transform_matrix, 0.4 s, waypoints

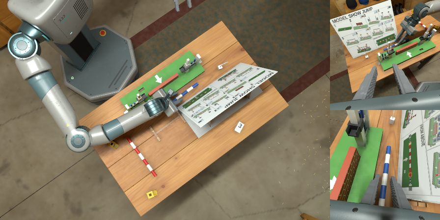R 678 -30 852, 21 53 -82, 93 -37 0, 30. L 508 263 1150, 49 -42 -77, -64 -76 0, 44. Base. Camera 760 -302 2292, -7 12 -99, 85 53 1
right matrix: 0.303 0.929 0.211 0.678 0.761 -0.369 0.533 -0.030 0.573 -0.001 -0.819 0.852; gripper: 0.030
left matrix: 0.588 -0.644 0.490 0.508 -0.491 -0.765 -0.417 0.263 0.643 0.004 -0.766 1.150; gripper: 0.044
base: 0.000 0.000 0.000

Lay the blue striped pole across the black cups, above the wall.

right matrix: 0.299 0.930 0.213 0.681 0.763 -0.367 0.532 -0.023 0.573 0.004 -0.820 0.840
left matrix: 0.587 -0.645 0.490 0.508 -0.491 -0.765 -0.417 0.263 0.643 0.004 -0.766 1.150
base: 0.000 0.001 0.000
